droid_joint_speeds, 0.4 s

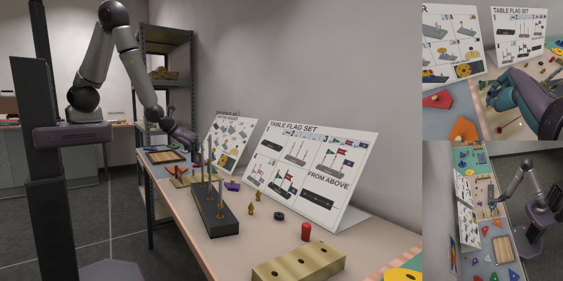R joints 64 40 20 126 -27 -27 38, 442 -235 132, 40 32 -86, 62 -78 0, 4, tips 15 33 124, 16 58 125, 7 44 66, -10 41 58, -21 40 53. Torso joints 801. Base. Camera -15 -1025 353, 57 80 -19, 82 -58 0

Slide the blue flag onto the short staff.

[0.96, -0.10, 0.46, -0.01, -0.91, 0.29, 0.48, 1.00, 0.000, 0.000, 0.000, 0.000, 0.000, 0.000, 0.000, 0.002, -0.008, -0.002, 0.003, -0.004, 0.000, 0.001, -0.003, 0.000, 0.000, 0.000, 0.000]
